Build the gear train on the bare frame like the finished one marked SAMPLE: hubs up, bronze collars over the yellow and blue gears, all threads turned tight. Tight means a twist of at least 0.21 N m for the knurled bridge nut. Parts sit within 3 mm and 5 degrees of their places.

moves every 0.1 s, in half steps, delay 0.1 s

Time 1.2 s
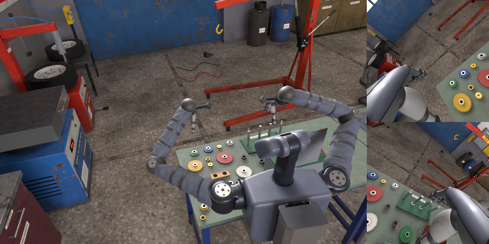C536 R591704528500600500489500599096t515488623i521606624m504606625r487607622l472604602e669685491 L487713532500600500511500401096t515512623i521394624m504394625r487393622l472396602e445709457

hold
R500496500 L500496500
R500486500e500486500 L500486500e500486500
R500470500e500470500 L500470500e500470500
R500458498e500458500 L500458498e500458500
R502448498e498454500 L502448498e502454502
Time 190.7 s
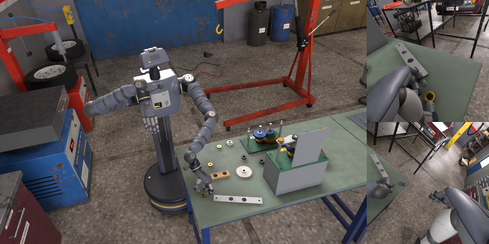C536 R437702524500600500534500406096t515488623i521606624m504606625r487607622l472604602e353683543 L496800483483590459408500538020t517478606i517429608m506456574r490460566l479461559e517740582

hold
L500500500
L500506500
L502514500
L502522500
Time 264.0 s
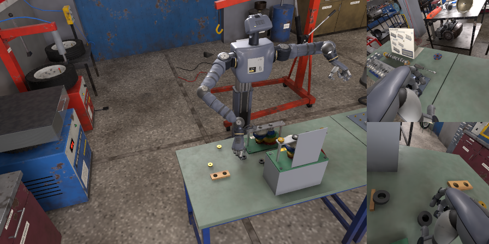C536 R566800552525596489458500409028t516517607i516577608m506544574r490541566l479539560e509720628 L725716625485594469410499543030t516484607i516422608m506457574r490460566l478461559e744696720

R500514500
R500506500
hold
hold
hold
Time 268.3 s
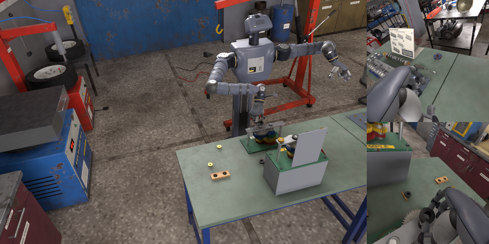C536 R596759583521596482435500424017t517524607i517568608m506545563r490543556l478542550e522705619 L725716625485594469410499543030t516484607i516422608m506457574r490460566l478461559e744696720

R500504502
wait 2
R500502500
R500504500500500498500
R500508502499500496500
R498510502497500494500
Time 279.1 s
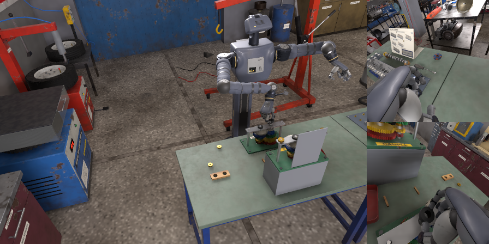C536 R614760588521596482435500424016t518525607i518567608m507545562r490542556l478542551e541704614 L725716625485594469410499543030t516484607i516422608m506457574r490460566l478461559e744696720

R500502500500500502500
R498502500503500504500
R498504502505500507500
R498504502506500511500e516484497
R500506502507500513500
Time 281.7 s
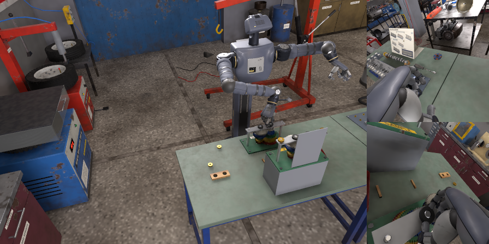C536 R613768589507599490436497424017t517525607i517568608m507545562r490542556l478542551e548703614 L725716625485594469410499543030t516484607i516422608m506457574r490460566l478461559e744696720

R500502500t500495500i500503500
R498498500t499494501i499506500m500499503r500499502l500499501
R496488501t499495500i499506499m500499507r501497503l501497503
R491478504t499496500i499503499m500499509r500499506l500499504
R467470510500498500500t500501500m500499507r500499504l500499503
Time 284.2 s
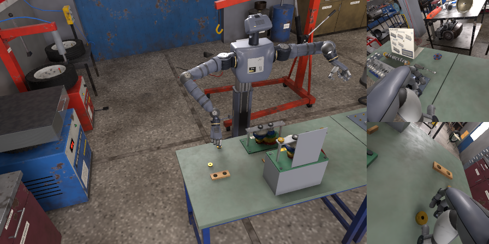C536 R528798581500600500499500400024t516520606i517574607m507543574r490540566l479539559e481703652 L725716625485594469410499543030t516484607i516422608m506457574r490460566l478461559e744696720

hold
hold
hold
R500506500
R498512500
R500518500
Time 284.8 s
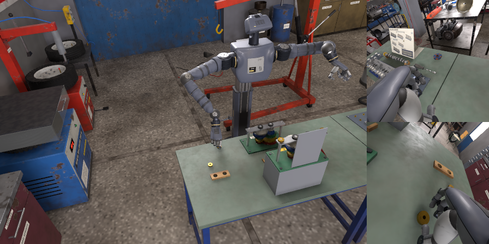C536 R528800581500600500499500400024t516520606i517574607m507543574r490540566l479539559e481704651 L725716625485594469410499543030t516484607i516422608m506457574r490460566l478461559e744696720

R500520500
R500518500
R500512500
R500506500
hold
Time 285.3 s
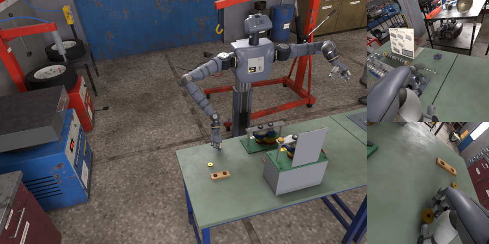C536 R528805581500600500499500400024t516520606i517574607m507543574r490540566l479539559e483707650 L725716625485594469410499543030t516484607i516422608m506457574r490460566l478461559e744696720

R500500500
hold
Rt500503500i500496500
Rt501511500i501488500
hold
Rt501504500i500500499
Rt500500498i500500498m500500499r500500499l500501499
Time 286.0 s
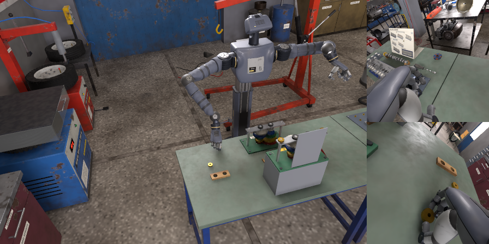C536 R528805581500600500499500400014t517526607i517566608m507543574r490540566l479539559e483707650 L725716625485594469410499543030t516484607i516422608m506457574r490460566l478461559e744696720

Rt500503497i501497497m500500497r500500497l500500498
Rt500504498i501493498l501500497
Ri501495498m500500497r500500497l501500497
Rt501507498i501493498m500500497r500500497
Rt501507498i501493498m500500497r500500497l500500498
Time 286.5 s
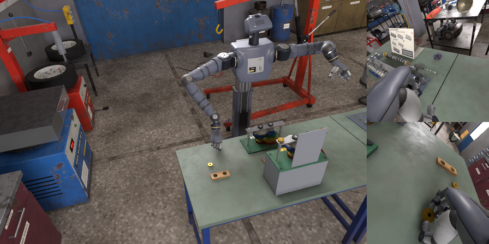C536 R528805581500600500499500400013t517527606i517566607m507543571r490540563l479539556e483707650 L725716625485594469410499543030t516484607i516422608m506457574r490460566l478461559e744696720

Rm500500497r500500497l500500498
Rm500500497r500500497l500500498
hold
Rm500500497r500501498l500501498
hold
hold
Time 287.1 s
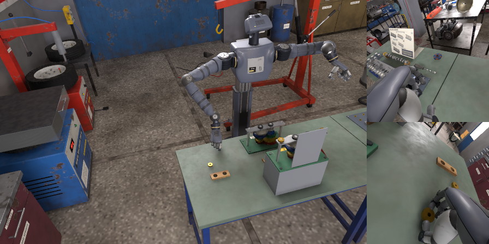C536 R528805581500600500499500400013t517527606i517566607m507544566r490540558l479539553e483707650 L725716625485594469410499543030t516484607i516422608m506457574r490460566l478461559e744696720

R500492500m500501498r499501499l500501499
R502482502
R507464505
R516446509r500501499l500501499
R534430516
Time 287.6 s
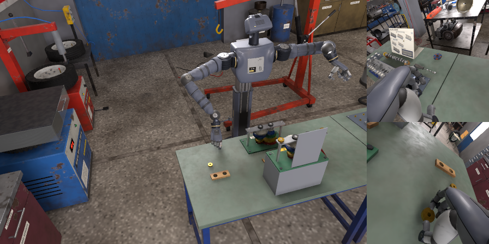C536 R529801581500600500499500400013t517527606i517566607m507545563r490541557l478541551e482705651 L725716625485594469410499543030t516484607i516422608m506457574r490460566l478461559e744696720

R551422523500504502500
R569426529500506502500
R577432532500506500500
R583440531502506500500
R589444528502508500500
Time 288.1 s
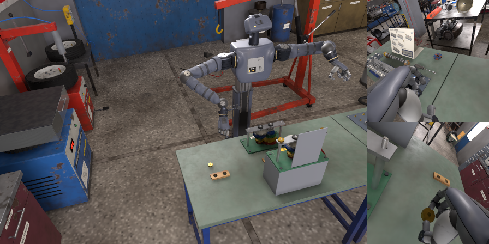C536 R544782588500600499495499400013t517527606i517566607m507545563r490542556l478542551e481701651 L725716625485594469410499543030t516484607i516422608m506457574r490460566l478461559e744696720

R593450527502510500500e549486436
R594454524500510500500e560482429
R598456520500508500500
R599460517500508500500
R600464513500510502500
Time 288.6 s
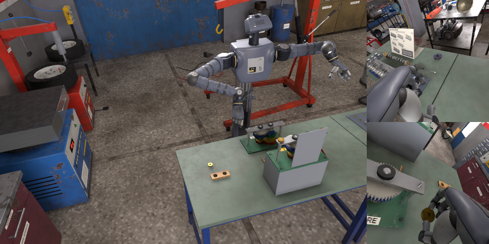C536 R568768595500600500487500401013t517527606i517566607m507545563r490542556l478542551e495697635 L725716625485594469410499543030t516484607i516422608m506457574r490460566l478461559e744696720

R602466509500510500500
R603468506502508500500
R604472502502508500500
R606474498500508500500
R605478494500508500500
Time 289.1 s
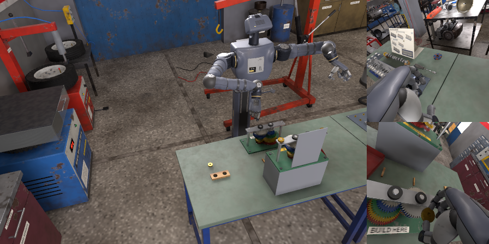C536 R596759597500600500479500402013t517527606i517566607m507545563r490542556l478542551e522695618 L725716625485594469410499543030t516484607i516422608m506457574r490460566l478461559e744696720

R606480490500506500500
R605486486500506500500
R597492483
R584500484498502498500
R557508487
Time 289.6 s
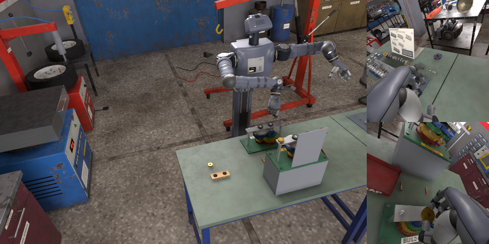C536 R624755594499600501473500404013t517527606i517566607m507545563r490542556l478542551e552695613 L726716625485594469410499543030t516484607i516422608m506457574r490460566l478461559e744696720

R529514492
R509510496
hold
hold
hold
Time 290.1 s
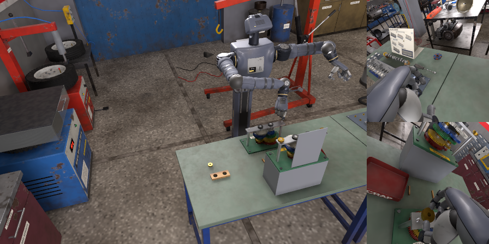C536 R633757592500600500472500404013t517527606i517566607m507545563r490542556l478542551e560696614 L725716625485594469410499543030t516484607i516422608m506457574r490460566l478461559e744696720

R498510502
R498520502
R496524503
R498522502
R498514502
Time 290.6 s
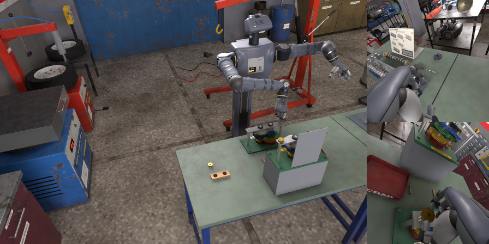C536 R633760593500600500472500404013t517527606i517566607m507545563r490542556l478542551e560698614 L725716625485594469410499543030t516484607i516422608m506457574r490460566l478461559e744696720

hold
hold
R500500500
R500504500
R500508500
R500508500
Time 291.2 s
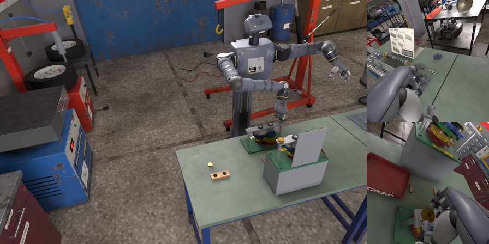C536 R633763593500600500472500404013t517527606i517566607m507545563r490542556l478542551e560699614 L725716625485594469410499543030t516484607i516422608m506457574r490460566l478461559e744696720

R500508500
R500510500
R498510500
R498510500
R500508500
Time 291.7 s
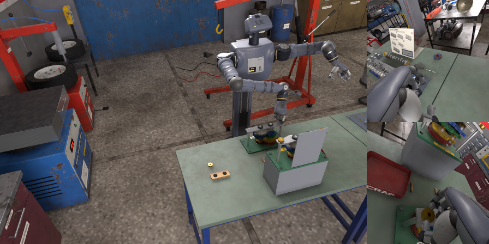C536 R633765593500600500472500404013t517527606i517566607m507545563r490542556l478542551e560701614 L725716625485594469410499543030t516484607i516422608m506457574r490460566l478461559e744696720

R500504500t499507498i501492497r500501500
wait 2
Rt500503499i501496499
Rt501500500i500500501r500499500
Rt500498500i500501500
Rt500497500i500503500
Rt499496501i499504499
Rt499494500i499508499m500499503r500499502l500499501
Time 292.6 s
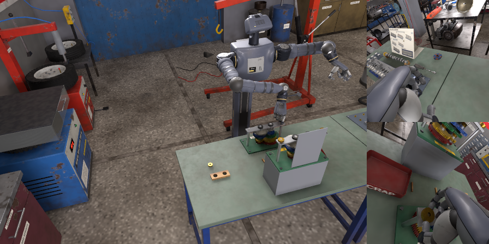C536 R633766593500600500472500404017t517525606i517569608m507545563r490542556l478542551e561701614 L725716625485594469410499543030t516484607i516422608m506457574r490460566l478461559e744696720

Rt498489506i498515509m500500506r500497503l501498505
Rt498486513i498521518m500500506r500499506l500499504
Rt499477517i499527516m500500506l501498504
Rt499476511i500521506m500500505r500500503l500499504
Rt502481504m500499505r500500502l501499504
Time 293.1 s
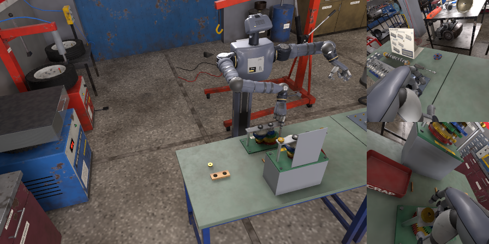C536 R633766593500600500472500404053t515504623i515600625m507544570r490540562l478539555e560701614 L725716625485594469410499543030t516484607i516422608m506457574r490460566l478461559e744696720

R508492519t500489499r500500502
R519482545r500500502
R522484553r500500502l500500501
R514496542r500500502
R502504530
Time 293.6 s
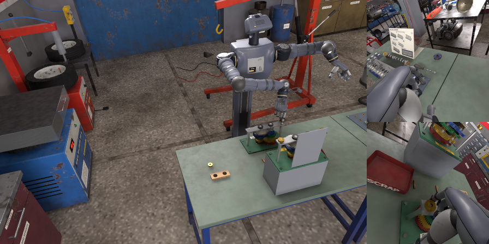C536 R636764601500600499472499404071t515488623i515605624m507543574r490540565l479539559e564700615 L725716625485594469410499543030t516484607i516422608m506457574r490460566l478461559e744696720

R489504527502500502500
R485500529
R492498534i499492503
R505498536i501491504 L502498508
R517500533i502492503
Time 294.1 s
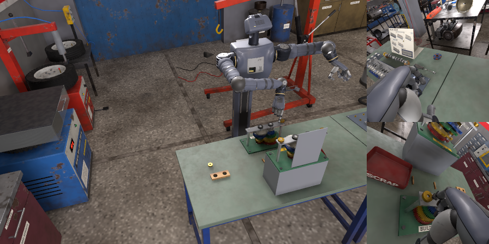C536 R633763607499600499471499404072t515488623i513608622m507543574r490540566l479539559e564700615 L725716625485594469410500543030t516484607i516422608m506457574r490460566l478461559e744696720

R527500521502498500500i503495502
R530500508i503498501
R530500496i504500501
R524502485i502502500 L500500498
R514502477i500504499 L498500498
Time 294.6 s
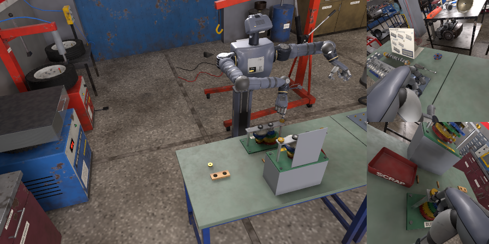C536 R640763610499600500472500404069t515488623i516601625m507543574r490540566l479539559e570701616 L726716625485594469410499543030t516484607i516422608m506457574r490460566l478461559e744696721

R503502473i500505498
R492502471i500508497
R482504471i499510497
R475506478i497512496 L497498496
R467504488i497513495
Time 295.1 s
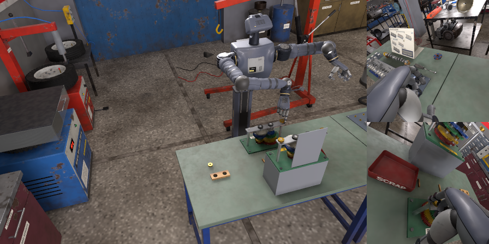C536 R641764604500600500473500404069t515488623i519600626m507543574r490540566l479539559e569700616 L726716625485594469410499543030t516484607i516422608m506457574r490460566l478461559e744696720

R463502499i497510496
R463500511i495504498
R476498525i495499500
R488498531i494495502
R504498530i496492503 L503500504
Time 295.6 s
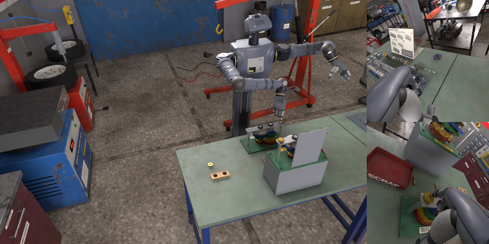C536 R634764606500600500472500404076t515488623i515615620m507543574r490540566l479539559e564700615 L725716625485594469410499543030t516484607i516422608m506457574r490460566l478461559e744696720

R516498528i498491504 L505502503
R522498520i501490504
R529498513i501491504
R533500500i504494503
R532504486i504499501
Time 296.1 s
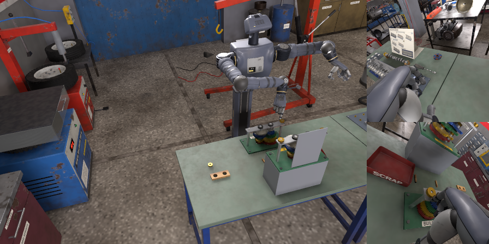C536 R638763611500600500471500404069t515488623i511602624m507543574r490540566l479539559e568700615 L725715626485594469410500543030t516484607i516422608m506457574r490460566l478461559e744696720

R520504476i503503499
R505502473i503505499
R491502473i502507498 L495498497
R481502475i502510497
R473504479i499511496
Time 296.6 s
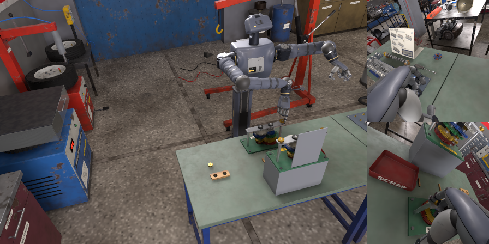C536 R641764606500600500473500404068t515488623i518599626m507543574r490540566l479539559e571700616 L726716625485594469410499543030t516484607i516422608m506457574r490460566l478461559e744696720

R467504486i498510496 L498500498
R465502499i495508496
R464500513i493504498
R472500526i492500499
R486498533i495496501
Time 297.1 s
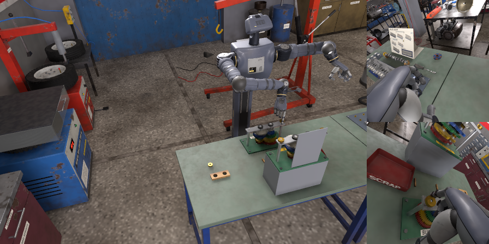C536 R635764604500600500473500404076t515488623i517614620m507543574r490540566l479539559e564699615 L725716624485594470410499543030t516484607i516422608m506457574r490460566l478461559e744696720

R502496532i497493503e504512501
R516496528i499493503e517508503 L505500503
R524498520i500492503e527502505 L504502501
R529498513i502491504e530504506
R533498500i504492504e524504506
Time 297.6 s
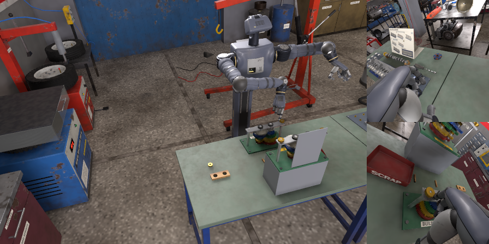C536 R636763610499600500471500404072t515488623i510608622m507543574r490540566l479539559e566701615 L725716625485594469410500543030t516484607i516422608m506457574r490460566l478461559e744697720

R534502487i505496502e519500504
R524506475i505500501
R508504470i503503499
R492502471i502506498 L495498497
R481502475i501507498
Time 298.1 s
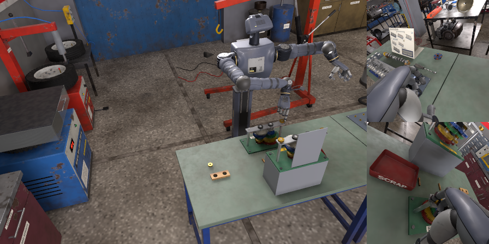C536 R642764606499600500472500404068t515488623i516599626m507543574r490540566l479539559e571701616 L726716625485594469410499543030t516484607i516422608m506457574r490460566l478461559e744696720

R474502483i499507498
R467502490i498508498
R467502500i497508496
R465500511i495506497
R472498524i494500499
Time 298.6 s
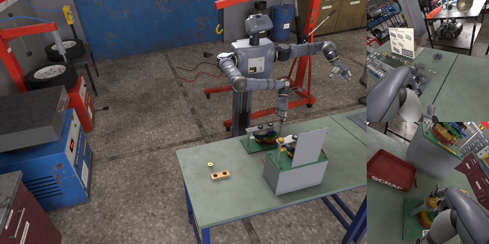C536 R637764603500600500473500404074t515488623i521612622m507543574r490540566l479539559e565700615 L726716625485594469410499543030t516484607i516422608m506457574r490460566l478461559e744696720

R483496530i495496501
R502496532i495492503
R518498529i497489504 L505500503
R527500521i499486505 L504502501
R529498511i501488504
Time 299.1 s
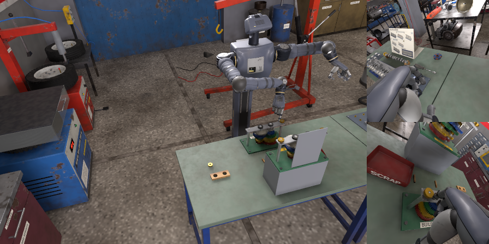C536 R635764610499600500472500404072t515488623i510607622m507543574r490540566l479539559e565700615 L725716625485594469410499543030t516484607i516422608m506457574r490460566l478461559e744696720

R530498498i502491503
R526502487i503500501
R516502479i503506499
R505502475i503508498
R493502473i502509497 L496498499
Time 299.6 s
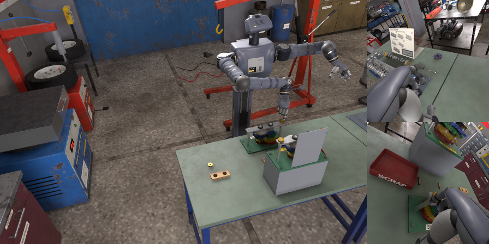C536 R642764608499600501472500404067t515488623i515597626m507543574r490540566l479539559e571700616 L726716625485594469410499543030t516484607i516422608m506457574r490460566l478461559e744696720

R482504473i501511497
R473504477i499512496
R466504484i498512495
R470502492i497510496 L496498499
Ri496503498
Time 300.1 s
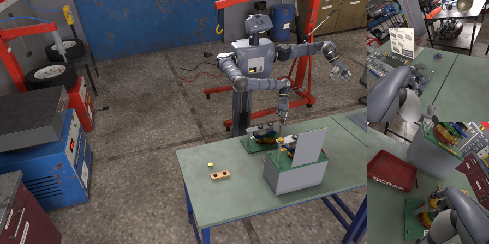C536 R638764602500600500473500404073t515488623i520610623m507543574r490540566l479539559e567700615 L726716625485594469410499543030t516484607i516422608m506457574r490460566l478461559e744696720

Ri496501499
Ri495499500
Ri495497500
R503502504i496496501 L502500502
R502500508i498495502
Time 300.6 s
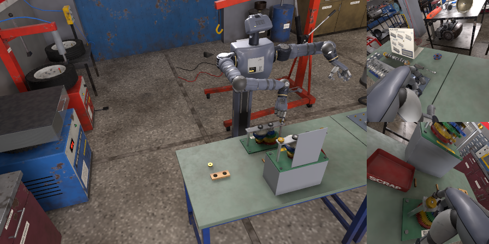C536 R636764602499600500472500404074t515488623i514611621m507543574r490540566l479539559e565700615 L725716625485594469410499543030t516484607i516422608m506457574r490460566l478461559e744696720

R494498511i499494502
R487498517i500492503
R486498523i500490504
R490496531i500489504
R502496532i501487505
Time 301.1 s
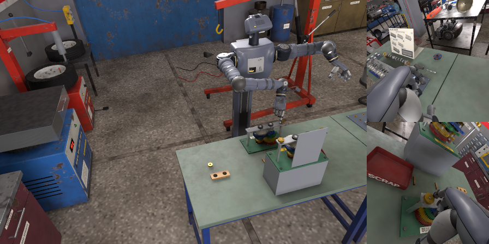C536 R634764605499600500472500404075t515488623i512612621m507543574r490540566l479539559e564700615 L725716625485594469410499543030t516484607i516422608m506457574r490460566l478461559e744696720

R514496532i502487505
R525496522
R531498510i503497501e525506505
R526500497i502505499e524510506
R520500486i501507498
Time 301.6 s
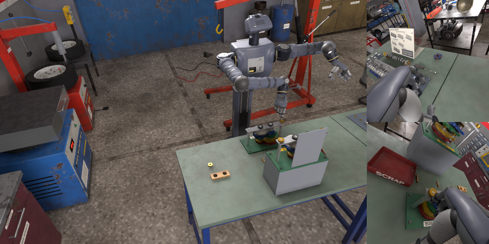C536 R639764611499600500472500404067t515488623i515597626m507543574r490540566l479539559e569700616 L726716625485594469410499543030t516484607i516422608m506457574r490460566l478461559e744696720

R512500479 L496498499
R505502475i500506498
R496504470i501508497
R484506471i501511496
R473506479i499511496
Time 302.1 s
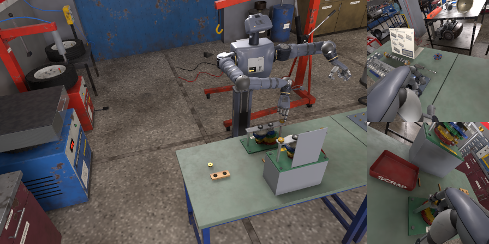C536 R642764606499600500473500404069t515488623i517600626m507543574r490540566l479539559e571701616 L726716626485594469410499543030t516484607i516422608m506457574r490460566l478461559e744696720

R468504492i497511496
R462502503i497511496
R458500512i495506497
R456498517i494498500
R458498514i494494502 L496498503
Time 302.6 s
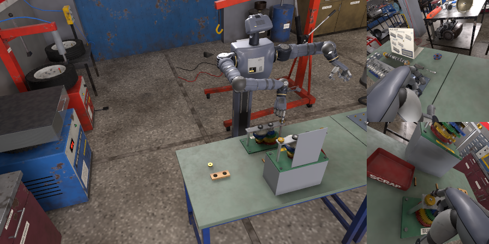C536 R634764605500600500473500404076t515488623i519616620m507543574r490540566l479539559e564700615 L725716625485594469410499543030t516484607i516422608m506457574r490460566l478461559e744696720

R475498495i495494502
R498500468i499497501 L504502501
R527500460
R551500468i502499501
R562498494
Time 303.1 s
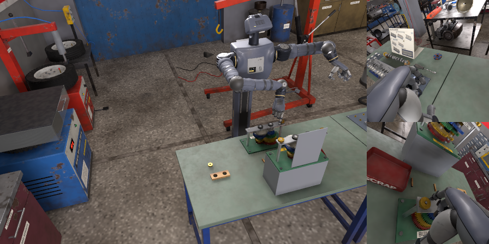C536 R633764600499600500472500404071t515488623i514606623m507543574r490540566l479539559e561699614 L725716625485594469410499543030t516484607i516422608m506457574r490460566l478461559e744696720

R559498521e560518513
R532500528e530524508
R492504522 L498498500
R467502510
R462504505
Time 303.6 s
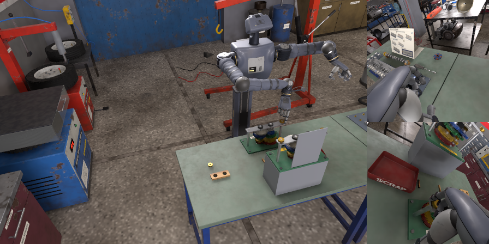C536 R641764604499600500472500404071t515488623i516604624m507543574r490540566l479539559e570703616 L726716625485594469410499543030t516484607i516422608m506457574r490460566l478461559e744696720

R460502506
R458500512i493501499 L496498501
R450500518i490497500
R450500518i490491503
R471500497i495490503
